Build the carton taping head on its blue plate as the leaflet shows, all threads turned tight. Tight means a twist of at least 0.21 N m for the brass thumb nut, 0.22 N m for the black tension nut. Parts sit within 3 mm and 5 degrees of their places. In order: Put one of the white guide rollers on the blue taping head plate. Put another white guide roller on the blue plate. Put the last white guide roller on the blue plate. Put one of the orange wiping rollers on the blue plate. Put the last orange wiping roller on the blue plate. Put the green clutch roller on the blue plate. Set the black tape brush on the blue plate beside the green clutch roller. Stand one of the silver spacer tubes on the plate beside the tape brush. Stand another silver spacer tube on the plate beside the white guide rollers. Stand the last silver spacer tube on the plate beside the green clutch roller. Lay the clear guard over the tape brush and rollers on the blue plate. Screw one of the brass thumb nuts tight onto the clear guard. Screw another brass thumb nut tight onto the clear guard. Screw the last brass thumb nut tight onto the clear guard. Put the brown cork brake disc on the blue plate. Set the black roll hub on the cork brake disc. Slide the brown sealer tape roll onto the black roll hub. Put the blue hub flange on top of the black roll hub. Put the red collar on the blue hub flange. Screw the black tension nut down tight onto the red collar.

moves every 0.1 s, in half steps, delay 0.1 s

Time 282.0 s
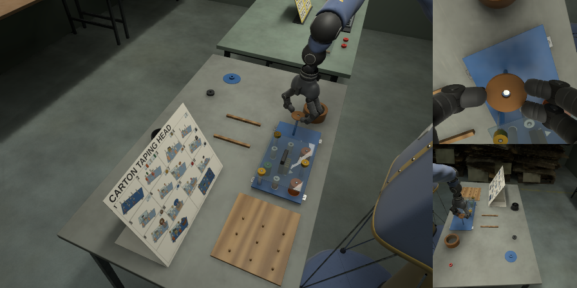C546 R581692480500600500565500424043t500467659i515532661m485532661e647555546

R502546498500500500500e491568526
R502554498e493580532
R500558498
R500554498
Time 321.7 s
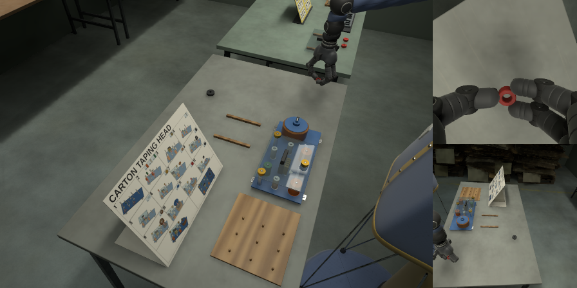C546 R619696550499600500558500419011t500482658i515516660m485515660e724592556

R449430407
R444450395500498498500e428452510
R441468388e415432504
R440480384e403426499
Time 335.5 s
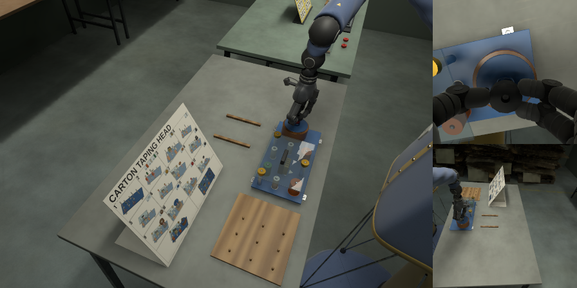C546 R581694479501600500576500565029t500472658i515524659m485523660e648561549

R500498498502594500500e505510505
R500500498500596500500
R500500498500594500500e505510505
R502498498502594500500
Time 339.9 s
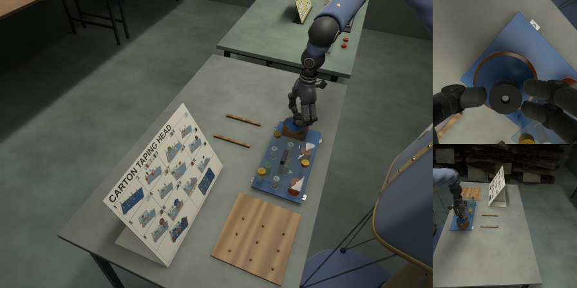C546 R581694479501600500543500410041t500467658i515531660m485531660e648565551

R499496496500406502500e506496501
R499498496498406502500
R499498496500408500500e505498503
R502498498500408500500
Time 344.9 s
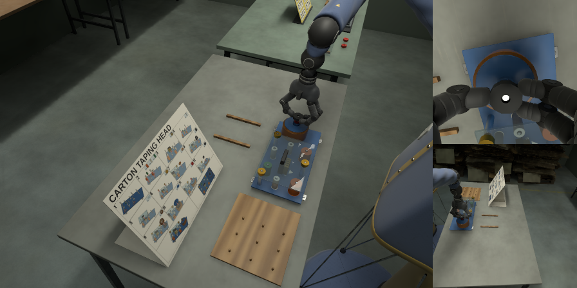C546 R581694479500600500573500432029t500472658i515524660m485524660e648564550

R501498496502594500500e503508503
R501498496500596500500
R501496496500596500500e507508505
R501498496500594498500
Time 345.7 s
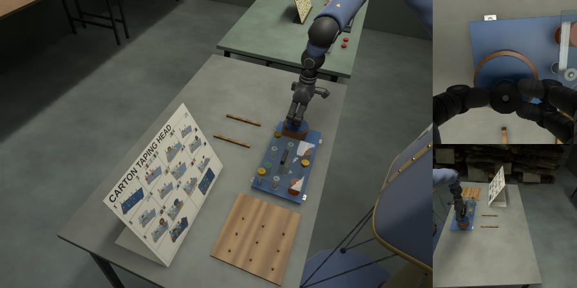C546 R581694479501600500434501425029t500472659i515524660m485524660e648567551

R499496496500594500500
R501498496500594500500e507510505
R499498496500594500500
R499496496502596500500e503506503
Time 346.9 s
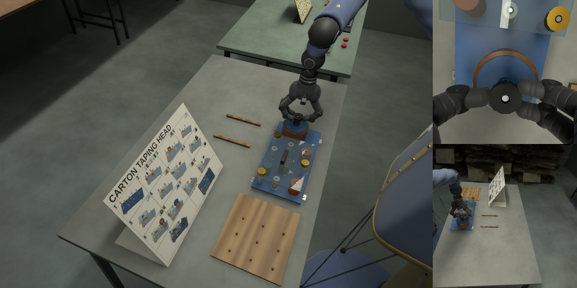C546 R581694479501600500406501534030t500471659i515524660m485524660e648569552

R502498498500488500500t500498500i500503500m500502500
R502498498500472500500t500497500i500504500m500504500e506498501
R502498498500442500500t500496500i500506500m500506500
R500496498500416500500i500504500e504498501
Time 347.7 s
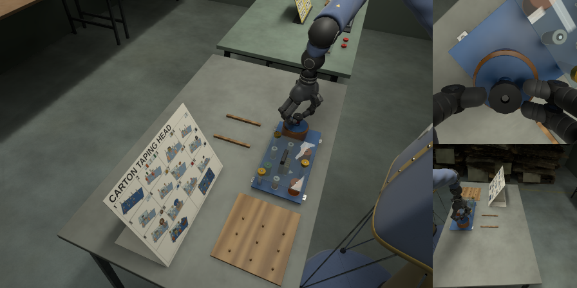C546 R581694479500600500418500442041t500467659i515531660m485531660e649567552

R500498498500408500500
R499498496500406500500e502498500
R499498496500406500500
R500496498500406500500e504498501
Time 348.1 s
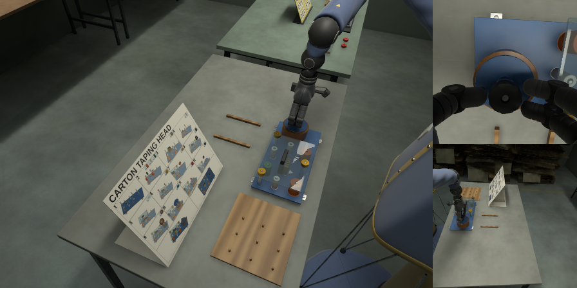C546 R581694479500600500476500403041t500467659i515531660m485531660e648566551

R500498498500408500500
R502498498500408500500e504498501
R499498496500406500500
R499496496500406502500e506496501
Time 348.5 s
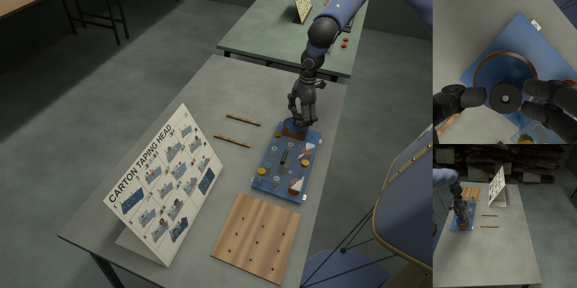C546 R581694479501600500545500411041t500467659i515531660m485531660e648565550

R499496496498406502500
R501496496500408500500e504496501
R502498498500408500500
R499498496500406500500e504498501
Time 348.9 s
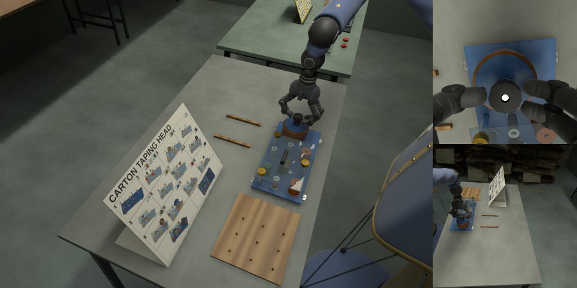C546 R581694479500600500592500462041t500467659i515531660m485531660e648563550

R499498496500406500500
R501498496500406500500e505498503
R502498498498408500500
R502498498500408500500e504496501
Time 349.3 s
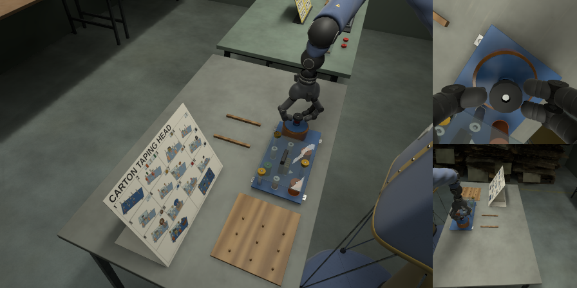C546 R581694479501600500595499532041t500467659i515531660m485531660e647563550

R502498498500406502500
R499496496500406502500e506498501
R501496496500406500500
R501498496500408500500e504498501
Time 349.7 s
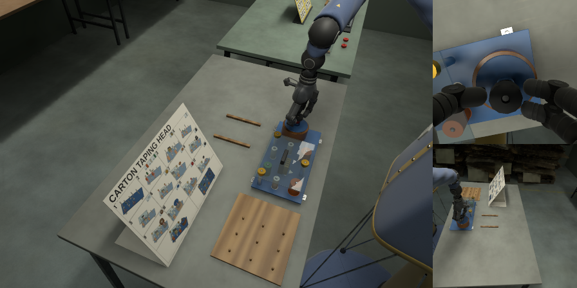C546 R581694479500600500550499586041t500467659i515531660m485531660e647561549

R502498498498408500500
R502496498498406500500e506498499
R502498498500406500500
R500498498500406500500e502496500
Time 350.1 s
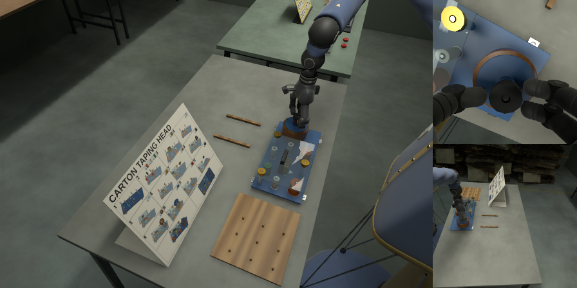C546 R581694479501600500482500598041t500467659i515531660m485531660e647560548

R502498498500408500500
R502496498500414502500
R502498498500446500500e507502505
R502498498500482500500
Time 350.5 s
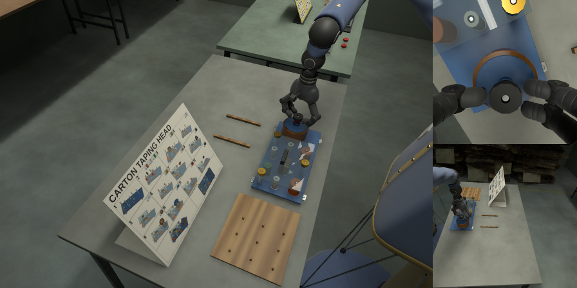C546 R581694479500600500430500572041t500467659i515531660m485531660e647559548

R499498496500498500500
hold
Rt500505500i500496500m500495500
Rt500506500i500495500
R500498498500502500500i500495500m500495500
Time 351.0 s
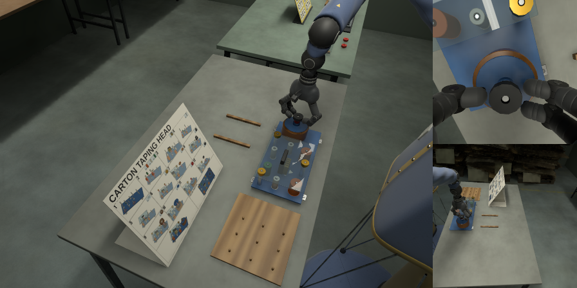C546 R581694479500600500430500571037t500469659i515529660m485529660e647559548

Rt500499500i500495500m500495500
R500496498500504500500i500495500m500495500
R500498498500508500500i500495500m500499500
R501498496500514500500t500502499i500499499m500499499
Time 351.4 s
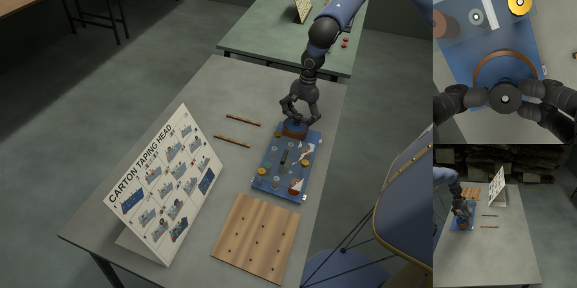C546 R581694479500600500432500573032t500470659i515524661m485525661e647559548

R501498496500530500500t500505497i500498498m500497498
R501498496502550500500t500508496i500496497m500494497e503504503
R502496498502572500500t500505498i500497498m500496498
R499496496502586500500m500495498e505506505
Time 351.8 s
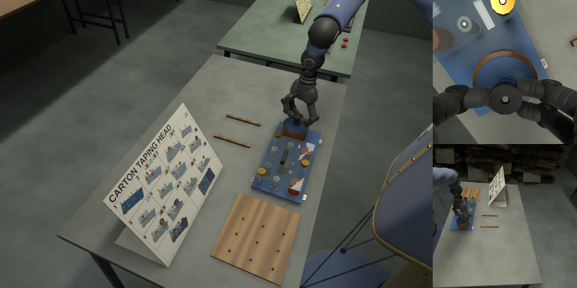C546 R581694479501600500456500590030t500472658i515523660m485525660e647560548

R499496496500592500500t500505498i500496498
R501496496500596500500t500506498m500494498e507506505
R502496498500596500500
R499496496502594500500t500507498i500494498m500492497e505506505
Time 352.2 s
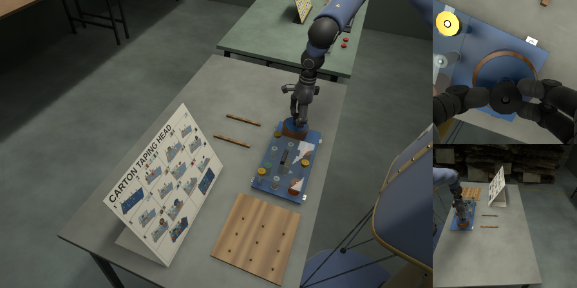C546 R581695479501600500516500599030t500472658i515524660m485525660e647561549

R499496496502594500500
R501496496502594500500e505508505
R502496498500594500500
R499496496500594500500e505508505
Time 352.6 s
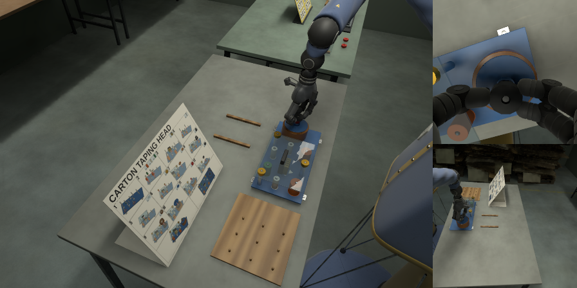C546 R581694479500600500582500557029t500472658i515524660m485525660e648563550

R499496496502594500500
R499496496502596500500e503506503
R499498496502594500500
R499496496502594498500e503508505
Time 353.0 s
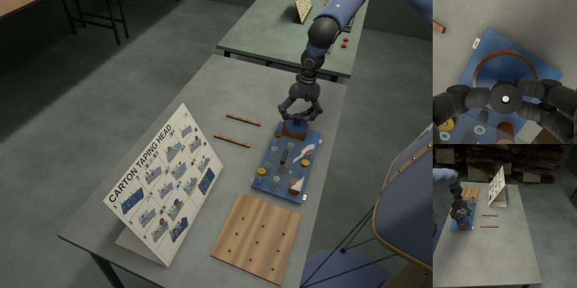C546 R581695479500600500599500488029t500472658i515524660m485525660e648564550

R499496496500594498500
R499498496500594500500e507508505
R499496496502594500500
R499496496502594500500e502506502
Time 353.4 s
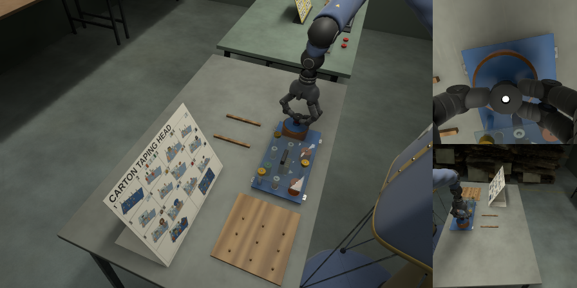C546 R581695480500600500567500426029t500472658i515524660m485525660e648565550

R499498496502596500500
R499496496500596500500e507510505
R499496496500594500500
R499498496500594500500e507508505
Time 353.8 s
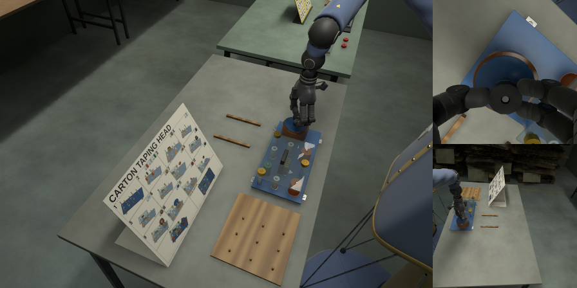C546 R581695479500600500501500400029t500472658i515523660m485524660e648566551

R499498496500594498500
R499496496502594498500
R499496496502594500500e503508503
R499498496500596500500
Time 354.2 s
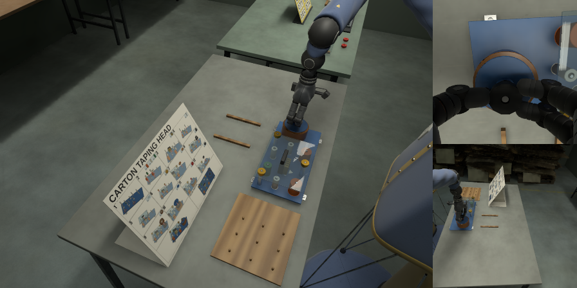C546 R581695479501600500435501424029t500472659i515523660m485524660e648567551

R500496498500594500500e509506504
R500496498500594500500
R499498496502596500500e505508505
R500496498502596500500
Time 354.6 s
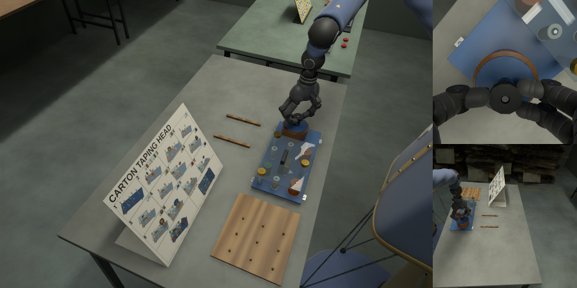C546 R581695479501600500401500486029t500472659i515523660m485524660e648568552

R500496498500582500500e509506504
R500498498500546500500
R500496498500514500500
hold
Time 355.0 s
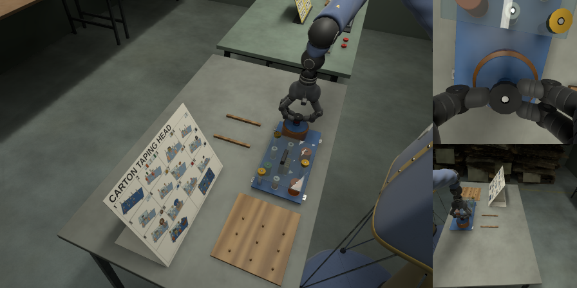C546 R581695479501600500406501533029t500472659i515523660m485524660e648568552

hold
Rt500505498i500496498m500495498
R500498498500498500500t500501500i500499500m500499500
R502498498500488500500t500499500i500501500m500501500
R502496498500476500500t500498500i500503500m500503500
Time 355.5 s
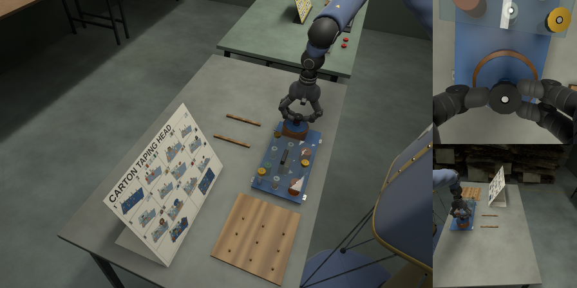C546 R581695479501600500405501532030t500471659i515523660m485524660e648568552

R502498498500448500500t500496500i500504500m500504500
R500498498500420500500t500495501i500506500m500506500e504498501
R500498498500408502500t500497500
R499496496500408502500t500500499e506498501
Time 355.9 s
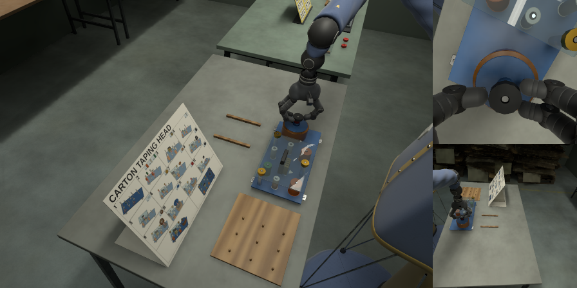C546 R581695479501600500401501486040t500466659i515529660m485529660e648568552

R502498498500406500500t500501499
R502498498500406500500e504498501
R500498498500408500500
R499496496500408500500e504498501
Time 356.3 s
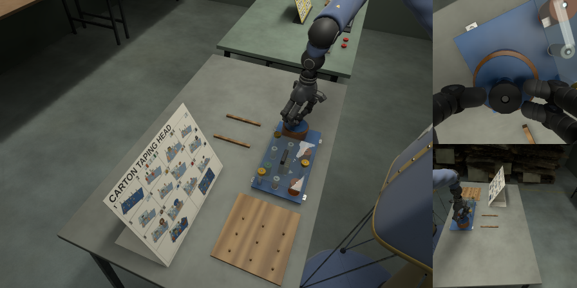C546 R581695479500600500434500425042t500467658i515531660m485531661e648567551

R499498496500406500500
R500498498500406500500e504496501
R502498498498408500500
R502498498500408500500e504498501
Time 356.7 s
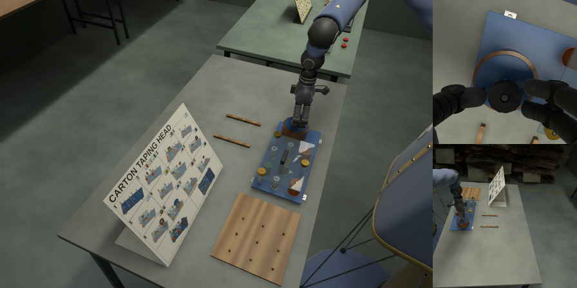C546 R581695479501600500499500400042t500467658i515531660m485531661e648566551

R500498498500408500500
R497496497500406500500e502496500
R499496496500406502500
R501496496500408502500e506498501
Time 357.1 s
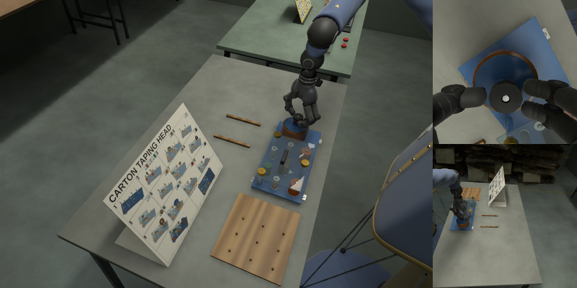C546 R581695479501600500565500424042t500467658i515531660m485531661e647564550

R501498496500408500500
R499498496500408500500e505498503
R499498496498406500500
R502498498500406500500e506496501
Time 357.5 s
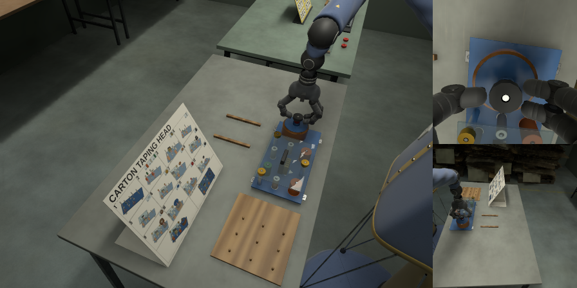C546 R581695479500600500599500484042t500467658i515531660m485531661e647564550

R502498498500406500500
R499496496500408500500e504498501
R501496496500408500500
R502498498500406500500e504496501
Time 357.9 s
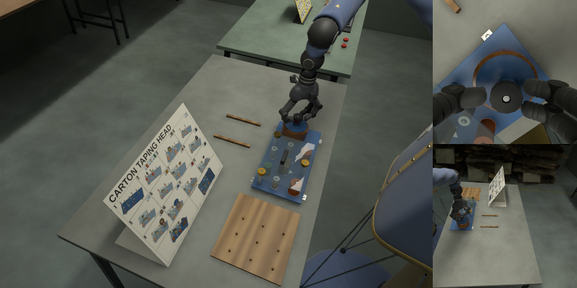C546 R581695479501600500585499553042t500467658i515531660m485531661e647562549

R502498498498406500500
R502498498498408500500e509498502
R502498498500408502500
R499496496500406502500e504498501
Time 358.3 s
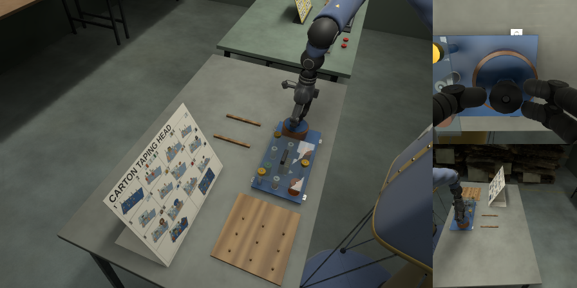C546 R581695479501600500530500595042t500467658i515531660m485531661e647561549

R501496496500406500500
R502498498500408500500e506498501
R502498498498408500500
R502496498498408500500e506498499
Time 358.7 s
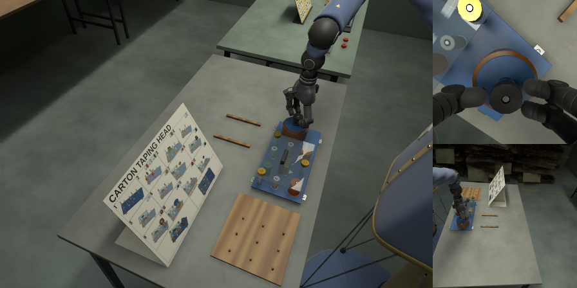C546 R581695479500600500461500592042t500467658i515531660m485531661e647560548

R502498498500438500500
R499498496500476500500
hold
hold
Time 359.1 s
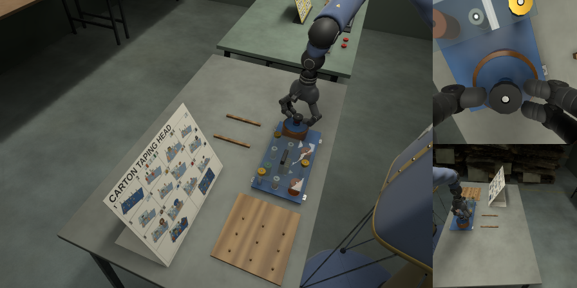C546 R581695479501600500430501571042t500467658i515531660m485531661e647559548

R502498500t500503500i500497499m500497499
R504498499500502500500t500506500i500495499m500494499
R502498498500504500500i500495500m500495500
R502498498502504500500t500504500i500495500m500495500
